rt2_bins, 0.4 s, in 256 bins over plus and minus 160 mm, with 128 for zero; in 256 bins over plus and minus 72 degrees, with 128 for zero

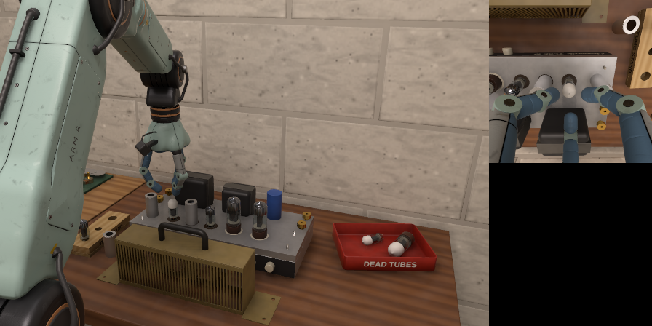R 497 136 1022, 0 1 -100, 49 87 1, 32, tips 0 -24 146, 21 12 146, -21 12 146. Base. Camera -232 -325 1408, 87 34 -37, 37 -93 0

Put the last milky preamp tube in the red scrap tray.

0 131 125 98 128 128 128 198 128 128 128 128 128 128 128 128 128 128 128 128
